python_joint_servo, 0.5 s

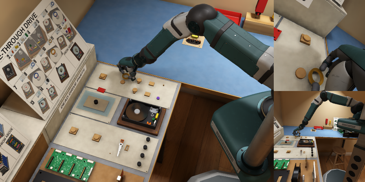R joints -31 69 82 -8 5, 612 348 8, -2 5 -100, 89 45 0, 18, tips 17 23 107, 17 68 107, 6 44 70. Torso joints 740. Base. Camera -340 606 1145, 59 -19 -79, -31 -95 0
arm.servo_j([-0.534, 1.206, 1.424, -0.139, 0.085])
arm.gripper.move(0.018)
arm.move_thumb(0.017, 0.023, 0.107)
arm.move_index(0.017, 0.068, 0.107)
arm.move_middle(0.006, 0.044, 0.070)
torso.move(0.740)
base.move(0.000, 0.000, 0.000)

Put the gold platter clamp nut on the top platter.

arm.servo_j([-0.610, 1.017, 1.728, -0.250, 0.088])
arm.gripper.move(0.003)
arm.move_thumb(0.017, 0.026, 0.105)
arm.move_index(0.018, 0.064, 0.106)
arm.move_middle(0.006, 0.044, 0.065)
